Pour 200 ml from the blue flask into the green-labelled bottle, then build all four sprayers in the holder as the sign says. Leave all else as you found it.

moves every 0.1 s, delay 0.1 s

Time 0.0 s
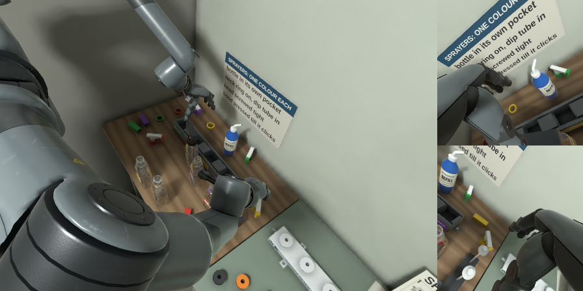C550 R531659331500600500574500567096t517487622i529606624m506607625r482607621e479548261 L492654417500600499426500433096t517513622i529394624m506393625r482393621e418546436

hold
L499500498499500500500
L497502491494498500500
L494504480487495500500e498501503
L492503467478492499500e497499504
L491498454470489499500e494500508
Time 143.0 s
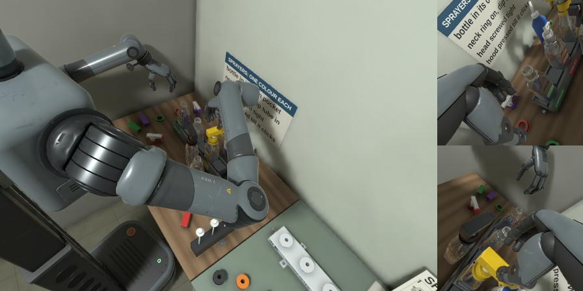C550 R508662414501600499435501576035t516521624i526573625m506573624r485573621e522622309 L447674472501600502401501489058t517491624i527416624m506416625r484416621e353640420

L488521506500480500500
L490522505500480500500
L493523503500481500500
L495523503500481500500
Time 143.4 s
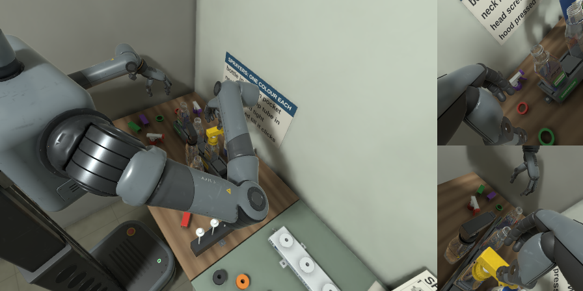C550 R508662414501600499435501576035t516521624i526573625m506573624r485573621e522622309 L442682475500600502408501460058t517491624i527416624m506416625r484416621e351645411

L495525502500481500500e509515476
L496525501500481500500
L497524501501480500500
L498524501501480499500
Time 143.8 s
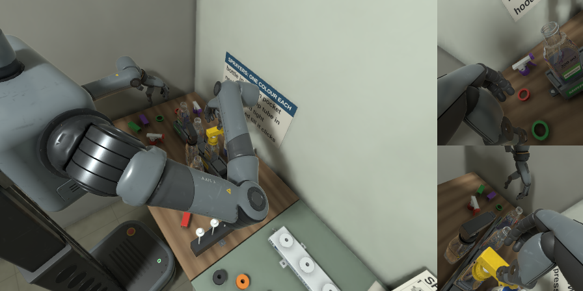C550 R508662414501600499435501576035t516521624i526573625m506573624r485573621e522623309 L440693476500600502424501435058t517491624i527416624m506416625r484416621e354651402

L498525500500481499500
L498525500500481500500
L499524500501481500500
L500523500501482500500e515504489
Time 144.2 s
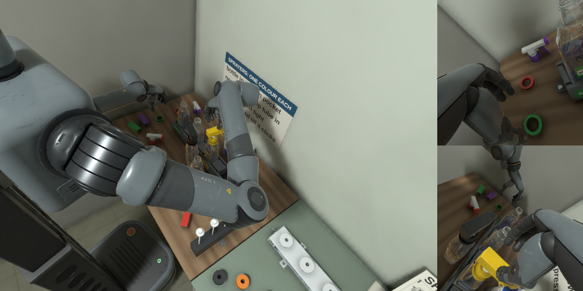C550 R508662414501600499435501576035t516521624i526573625m506573624r485573621e522623309 L439703476501600502446502416058t517491624i527416624m506416625r484416621e361655393

L500523500500488500500e506500499
L500520501500494500500e502499503
L499513500e501500501
Le500501500
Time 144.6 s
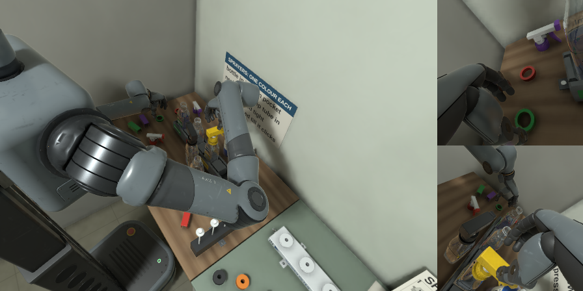C550 R508663414501600499435501576035t516521624i526573625m506573624r485573621e522622309 L439713476500600502460502409058t517491624i527416624m506416625r484416621e365656391

hold
L500499500
L500501500
L500506501
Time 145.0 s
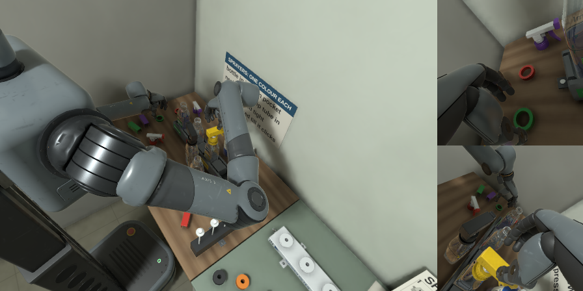C550 R508662414501600499435501576035t516521624i526573625m506573624r485573621e522623309 L439713476501600503460503409058t517491624i527416624m506416625r484416621e365656391

L500512500500499500500
L500516500
L500519500t500497500i500503500m500503500r500502500
L501517500t500494500m500501500
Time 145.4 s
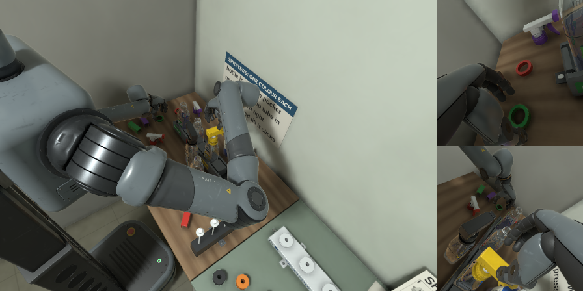C550 R508662414501600499435501576035t516521624i526573625m506573624r485573621e522623309 L439719476500600502460502408058t517491624i527416624m506416625r484416621e366656391

L500513500t500497500m500502500r500502500
L500507500t500494500i500503501m500502500
Lt500501500i500501500m500501500
hold
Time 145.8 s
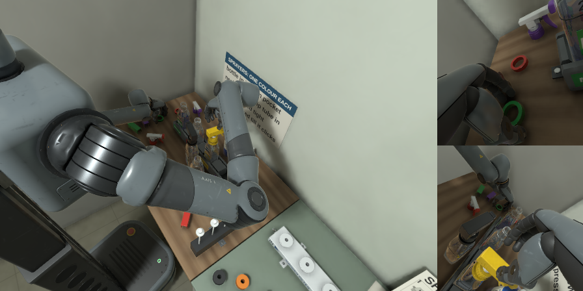C550 R508662414501600499435501576035t516521624i526573625m506573624r485573621e522622309 L439723476501600502460502408051t516487624i527420625m506419625r484418621e368656391

Lt501498500i500503500m500503500r500503500
Lt501492500i499508500m500509500r501508500
Lt501488500i499512500m500512500r501512500
Li499512500m500512500r501512500
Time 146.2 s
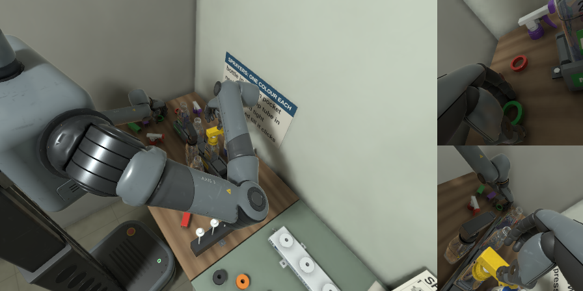C550 R508662414501600499435501576035t516521624i526573625m506573624r485573621e522623309 L440723476500600502460502408043t517484624i526425625m506425625r485424621e368656391

L499502500t500489500i500505500m500506500r500505500
Lt500497499i500501500m500502499r500505500
Lt501489498i500504499m500503498
Lt501482495i499509497m500506497
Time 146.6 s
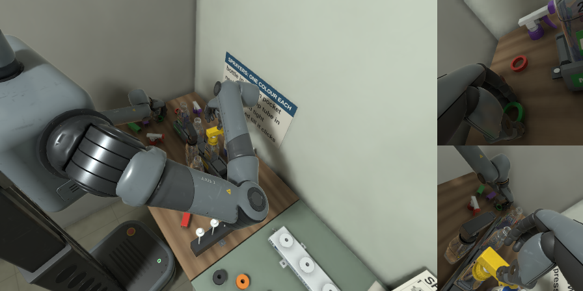C550 R508662414501600499435501576035t516521624i526573625m506573624r485573621e522623309 L440723476501600502460502408035t517481624i526431625m506428625r486433621e368656391

Lt502479495i499510497m500507498
Lt502479495i499511497m500509498r500502500
hold
Lr500502500
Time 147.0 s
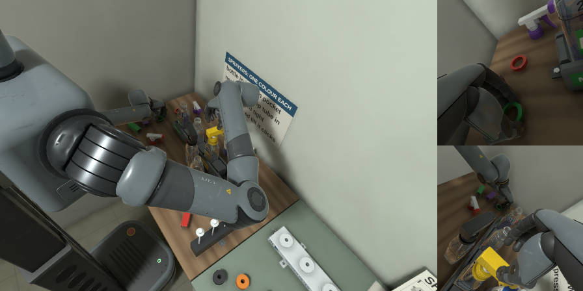C550 R508662414501600499435501576035t516521624i526573625m506573624r485573621e522623309 L439723476501600502460502408033t517479623i525432624m506429625r486436621e368656391

hold
L499500501
L499491501
L499478500501501500500t502483497i499509498m500508498
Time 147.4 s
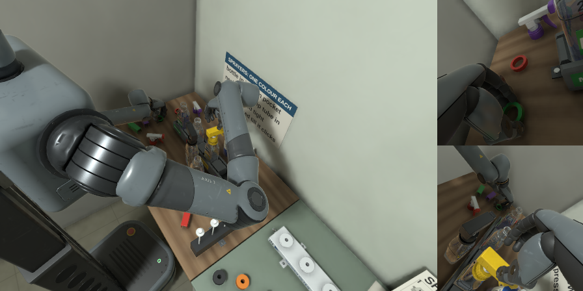C550 R508662414501600499435501576035t516521624i526573625m506573624r485573621e522623309 L439723476500600502460502408033t517479623i525432624m506429625r486437621e368656391

L502464499501503500500t501486498i499508499m500507498
L504455498500504500500
L507450496500505500500t502484497i499508498m500508498
L510450495500505500500
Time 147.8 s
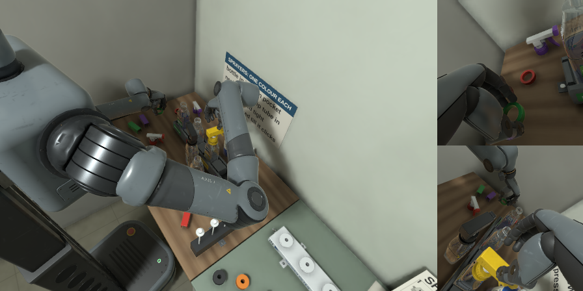C550 R508662414501600499435501576035t516521624i526573625m506573624r485573621e522623309 L440706476501600503456503410033t516480624i525432625m506429625r486437621e364656391

L516452492499506500500t502482496i499509497e501497511
L522454489499506500500t502480495i499510497m500508497e507497513
L528460486500505501500t502479495m500509497e514498512
L533464483500505500500t502482496i499509498m500508497
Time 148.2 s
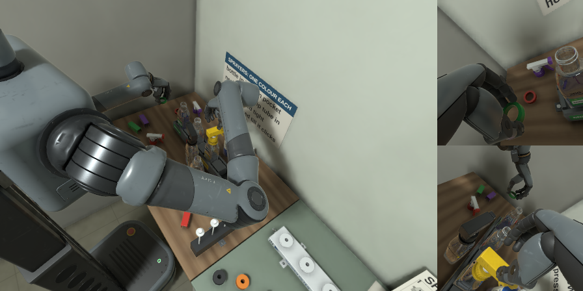C550 R508662414501600499435501576035t516521624i526573625m506573624r485573621e522622309 L448686472501600503449503414033t517479624i525432625m506429625r486437621e365655395

L537469481500506500500t501486497i499508498m500507498
L539474480500506500500
L540481480500505500500e522494514
L538489480499505500500e517493518
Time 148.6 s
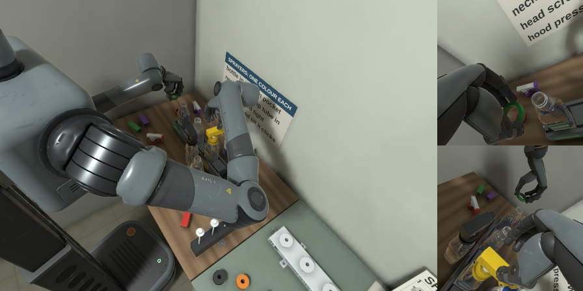C550 R508662414501600499435501576035t516521624i526573625m506573624r485573621e522622309 L464674463501600503442503418033t516480624i525432625m506429625r486437621e374654399

L523504488t502484497e508496510
L509515495t502485497
L501513499t502483497m500508498
Lt502485497m500507498
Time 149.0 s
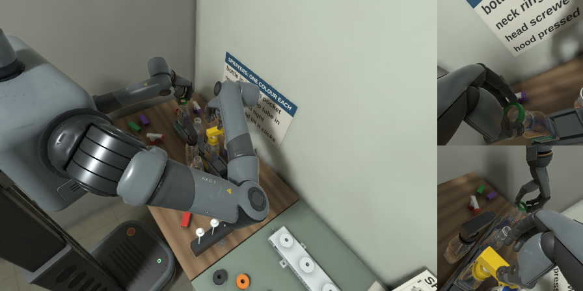C550 R508663414501600499435501576035t516521624i526573625m506573624r485573621e522622309 L473676459501600502439502420033t517480624i525432625m506429625r486437621e379653403

L499501500
L500501500500501500500
hold
hold
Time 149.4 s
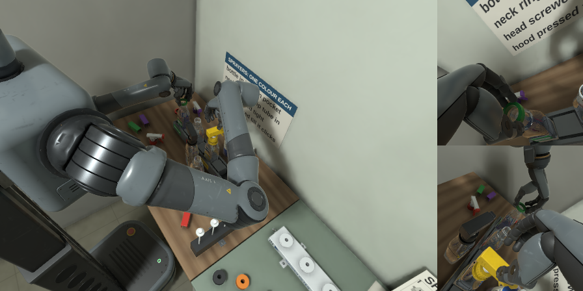C550 R508662414501600499435501576035t516521624i526573625m506573624r485573621e522622309 L473677459501600502439502421033t517480624i525432625m506429625r486437621e379653402

hold
L500501501
L501502501
L501503501
L501503500
L500503500
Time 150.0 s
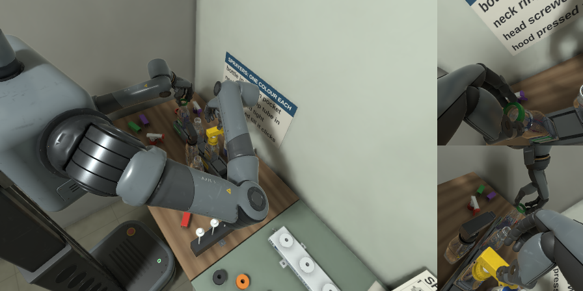C550 R508662414501600499435501576035t516521624i526573625m506573624r485573621e522622309 L473678459501600502439502421033t517480624i525432625m506429625r486437621e379653403

L500503499
L500503500
L500502500
L500502500
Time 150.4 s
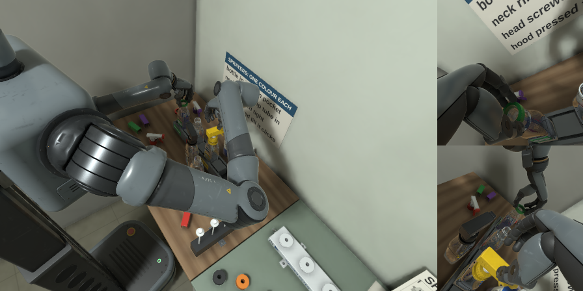C550 R508662414501600499435501576035t516521624i526573625m506573624r485573621e522622309 L473679459501600502439502421033t517480624i525432625m506429625r486437621e379653402

L500502500
hold
hold
hold
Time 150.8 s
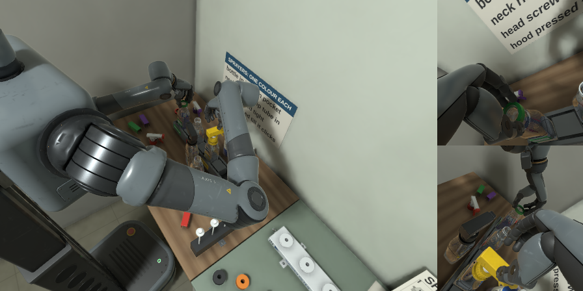C550 R508662414501600499435501576035t516521624i526573625m506573624r485573621e522622309 L473680459501600502439502421033t517480624i525432625m506429625r486437621e378653402

L500505500
L499511500
L499513499
L500511500t500489498i500506499m500506498
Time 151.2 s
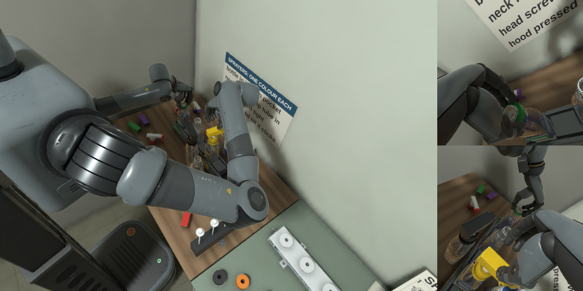C550 R508662414501600499435501576035t516521624i526573625m506573624r485573621e522622309 L473683459501600502439502421033t517480624i525432625m506429625r486437621e378653402

L500506500t500496500i500502500m500502500
Lt500501500i500499500m500499500r500499500
Lt500501500i500499500m500499500r500498500
L500500500t500501500i500498500m500498500r500497500
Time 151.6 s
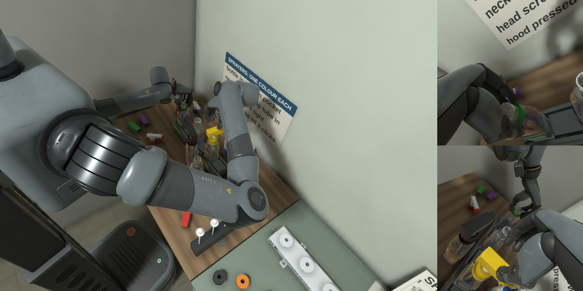C550 R508662414501600499435501576035t516521624i526573625m506573624r485573621e522622309 L473685459501600502439502421036t517482624i526431625m506428626r486437621e378653401

Lt500502500i500498500m500498500r500497500
Lt501505500i501493500m500494500r499493500
Lt500506500i501491500m500493500r499488500
Lt500503500m500495499r499488500
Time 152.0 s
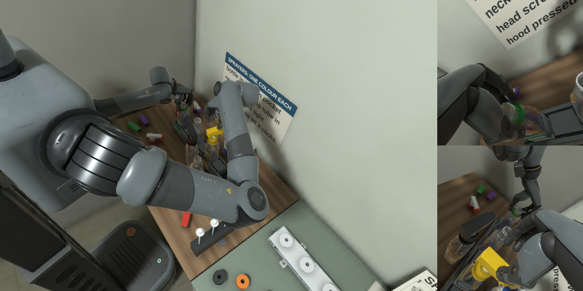C550 R508662414501600499435501576035t516521624i526573625m506573624r485573621e522622309 L473685459501600502439502421044t517485624i526426625m506423626r485431621e378653401

Lr499491500
hold
hold
hold
hold
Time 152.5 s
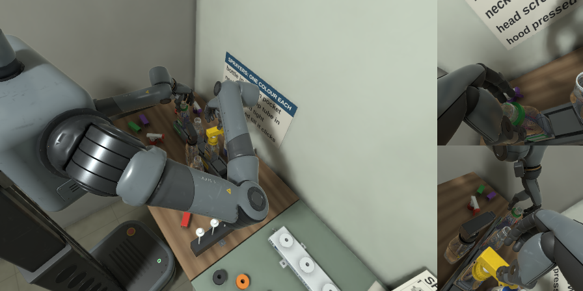C550 R508662414501600499435501576035t516521624i526573625m506573624r485573621e522622309 L473685459501600502439502421050t517487624i527420625m506420625r484420621e378653401

R502500489500499500500 L500487500t500494500i500505500m500505500r500505500
R504501476501498500500 L497474501500499500500
R507501463501498500500 L485467504500497501500t500498500i500501500m500501500r500505500
R508501454500497500500 L470467507500496501500t500494499i500503499m500501500
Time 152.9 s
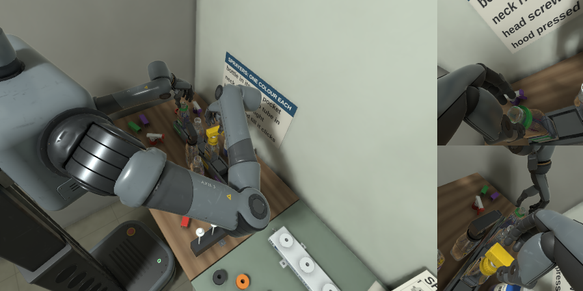C550 R509663407501600500434501575035t516521624i526573625m506573624r485573621e522622304 L472678460501600502440502420042t517482624i526424625m506424625r485424621e378653402

R509501449500496500500 L457473512500494501500t500499500i500501500m500502500
R509501449500496500500 L450481515499494501500t500494499i500505499
R509502449500497500500 L447486517499494501500t500501500i500500501
R509502449499497500500 L450489516499494501500i500499500
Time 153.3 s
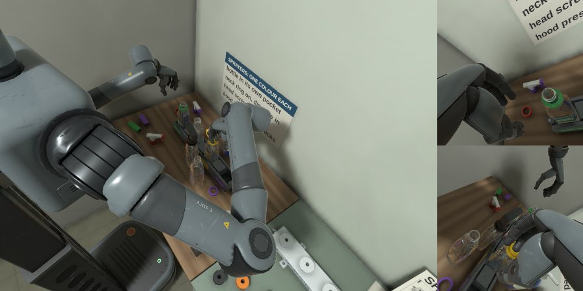C550 R513663386501600501430501572035t516521624i526573625m506573624r485573621e521617285 L453667465500600502446501416036t517479623i526427624m506425625r485425621e370653402

R510502448499497501500 L459491513500495501500e477498498
R510502448500496501500 L471493509500496500500
R510503448500496500500 L485496504
R510504448499497500500 L495499501
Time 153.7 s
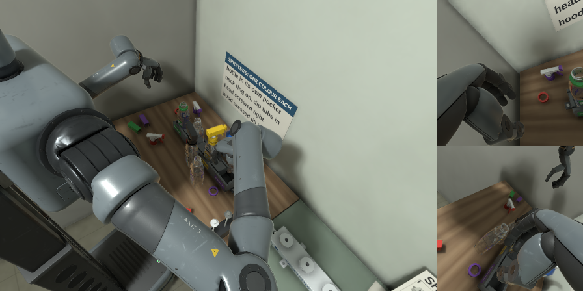C550 R517664364501600501427500568035t516521624i526573625m506573624r485573621e516606266 L438664470500600501452501412038t517481623i526425625m506426625r485425621e361653400

R510505449499497500500 L500500501500500501500
R510506449499497500500
R510510451500497501500
R509515455500497501500
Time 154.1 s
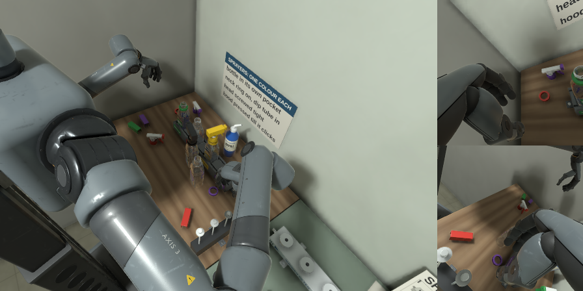C550 R521667342501600501424500565035t516521624i526573625m506573624r485573621e506597252 L437664470499600501452500412038t517481623i526425625m506426625r485425621e360653400

R506519471499498500500
R503521488
R501514498499499500500
R501505500
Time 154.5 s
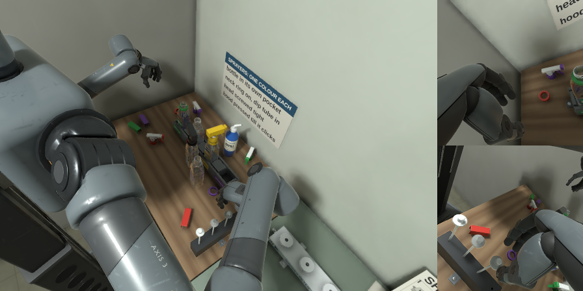C550 R523674332500600501422500563035t516521624i526573625m506573624r485573621e500599247 L437664470499600501452501412038t517481623i526425625m506426625r485425621e360653400

hold
hold
hold
hold
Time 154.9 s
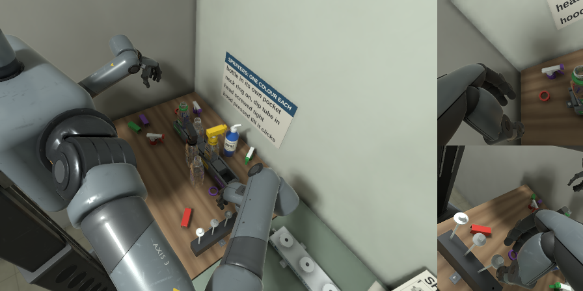C550 R523675332500600501422500562035t516521624i526573625m506573624r485573621e500599247 L437664470499600501452500412038t517481623i526425625m506426625r485425621e360653400

R500505501
R499511501
R500515500500501500500
R500518500
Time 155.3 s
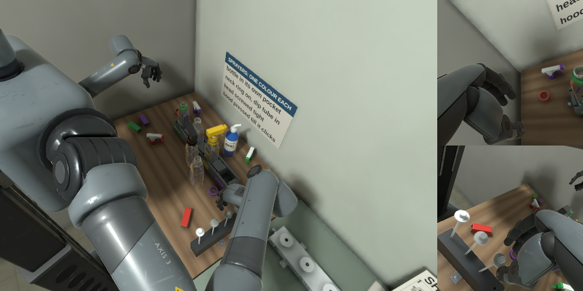C550 R523678332500600501422500562035t516521624i526573625m506573624r485573621e501600248 L437664470499600501452500412038t517481623i526425625m506426625r485425621e360653400

R499521500
R500522500t500502500i500497500m500497500r500497500e503507505
R500518500t501504499m500499500
R500512500t501509498i500495499m500498499
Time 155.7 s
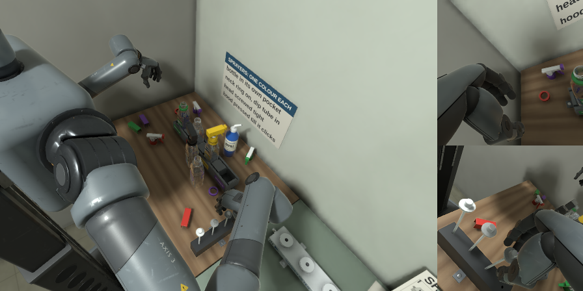C550 R523687332500600501422500563033t516522624i526571625m506572624r485572621e501604249 L437664470499600501452500412038t517481623i526425625m506426625r485425621e360653400

R499505500t500501500i500499500m500499500
hold
R500500500
Rt500501500i500497500m500498500r500497500
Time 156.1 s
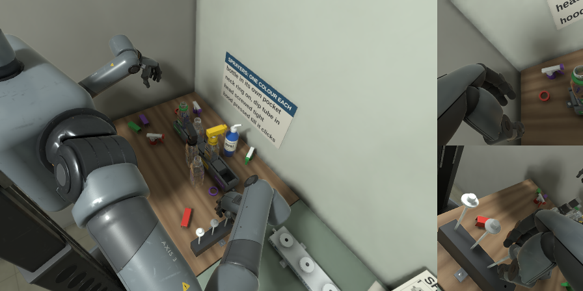C550 R523689332500600501422500563029t517525623i526570625m506571624r485570621e502605250 L437664470499600501452500412038t517481623i526425625m506426625r485425621e360653400

Rt500504500i499494500m500495500r500495500
hold
Rt500504500i499494500m500495500r500495500
Rt500504500m500495500r500495500
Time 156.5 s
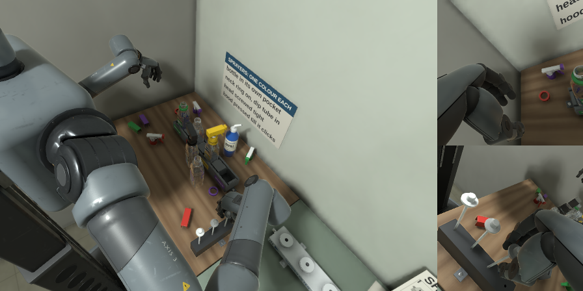C550 R523689332500600501422500563021t517528623i525564625m506566624r486566621e502605250 L437664470499600501452500412038t517481623i526425625m506426625r485425621e360653400

Rt500504500
Rt500501500i500498500m500499500
Rt500505499i500496499m500499500
Rt500501500i500499500
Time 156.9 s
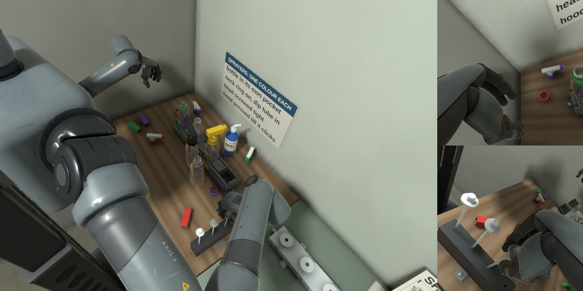C550 R523689332500600501422500563013t517531623i525560625m506562624r486561621e502605250 L437664470499600501452500412038t517481623i526425625m506426625r485425621e360653400

Ri500501500
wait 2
Ri500501500e497505499
Re492513499
Re488519499
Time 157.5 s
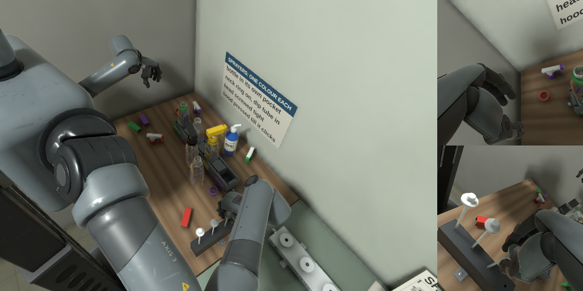C550 R523689332500600501422500563012t517533623i525561625m506561624r486561621e501606250 L437664470499600501452500412038t517481623i526425625m506426625r485425621e360653400

Re490516499
hold
hold
L500500500
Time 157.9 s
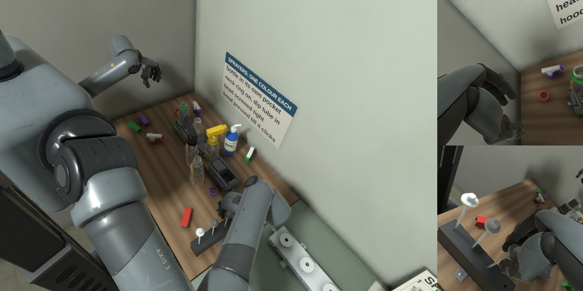C550 R523689332500600501422500563012t517533623i525561625m506561624r486561621e498612250 L437664470499600501452500412038t517481623i526425625m506426625r485425621e360653400

hold
hold
R500488500
R500474500
R500460500
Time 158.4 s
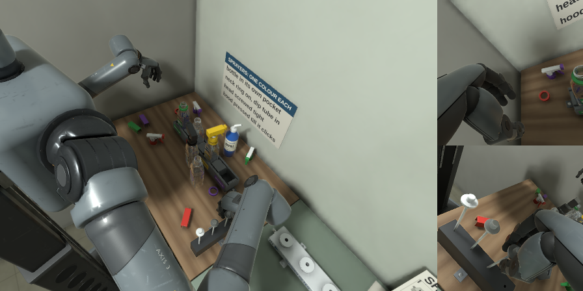C550 R523687332500600501422500563012t517533623i525561625m506561624r486561621e498611249 L437664470499600501452500412038t517481623i526425625m506426625r485425621e360653400

R499451501500499500500
R498447505500498500500
R496447510500498500500
R494449517499498501500
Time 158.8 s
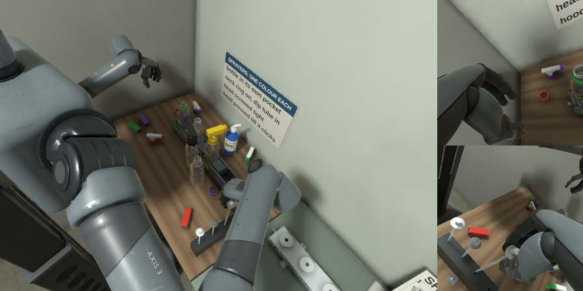C550 R522667333501600501421500562012t517533623i525561625m506561624r486561621e497604246 L437664470499600501452500412038t517481623i526425625m506426625r485425621e360653400

R491452525499497501500e518489510
R488459533500497500500e524486516
R486464539500497500500e529483522
R483470544500498501500e532481528
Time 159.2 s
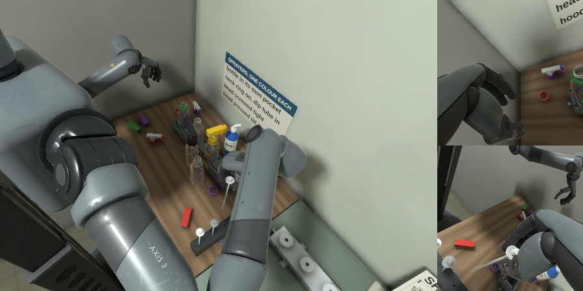C550 R519647342501600500419501559012t517533623i525561625m506561624r486561621e504600250 L437664470499600501452500412038t517481623i526425625m506426625r485425621e360653400

R482475547501498501500
R482481548501498501500
R482486548501498500500e527509542
R481489550501497500500e524527548
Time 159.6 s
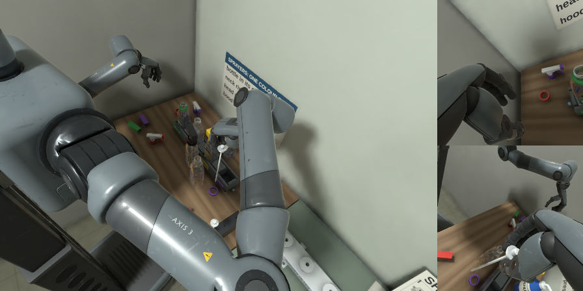C550 R511636362501600500417501556012t517533623i525561625m506561624r486561621e518591264 L437664470499600501452500412038t517481623i526425625m506426625r485425621e360653400

R479492552501497501500
R479494552501498501500
R479497553501498500500
R479498552501497500500
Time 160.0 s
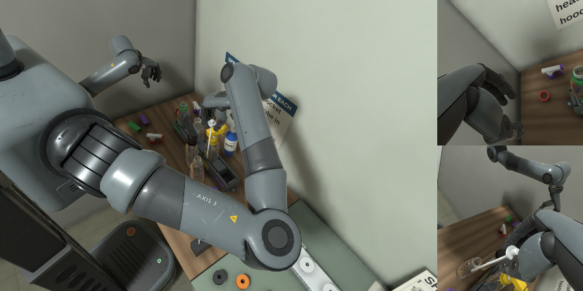C550 R503632383500600500415500553012t517533623i525561625m506561624r486561621e527601286 L437664470499600501452500412038t517481623i526425625m506426625r485425621e360653400

R478499552501497500500
R479501552501498500500
R480501552501498500500
R480501552501497500500
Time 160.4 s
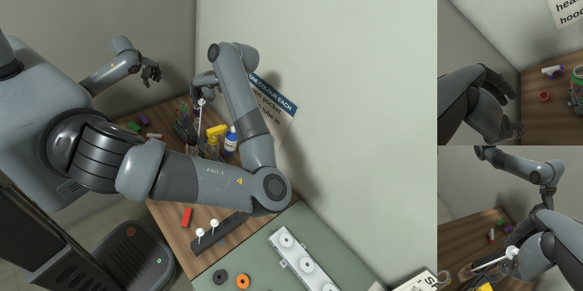C550 R494632405500600499413501549012t517533623i525561625m506561624r486561621e529607312 L437664470499600501452500412038t517481623i526425625m506426625r485425621e360653400

R479502552
R479503552501498500500
R479503552501497500500
R479504552
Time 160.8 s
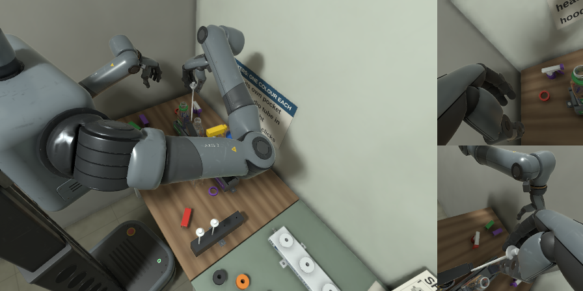C550 R486632428500600499411501546012t517533623i525561625m506561624r486561621e524607335 L437664470499600501452500412038t517481623i526425625m506426625r485425621e360653400

R480505551501498500500
R480507551501497500500
R481511548
R487517533502499500500
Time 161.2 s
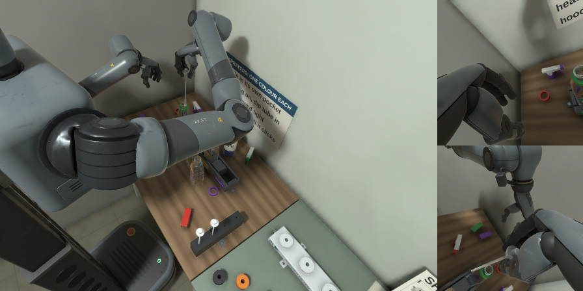C550 R477634450500600499409501542012t517533623i525561625m506561624r486561621e512603357 L437664470499600501452500412038t517481623i526425625m506426625r485425621e360653400

R494521516
R499515505
R501506500501500500500
hold
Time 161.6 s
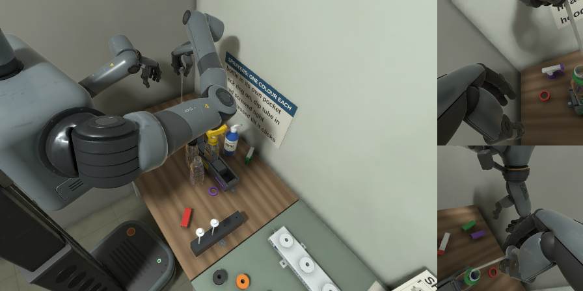C550 R473640459500600500409500541012t517533623i525561625m506561624r486561621e504602364 L437664470499600501452500412038t517481623i526425625m506426625r485425621e360653400

hold
hold
hold
hold
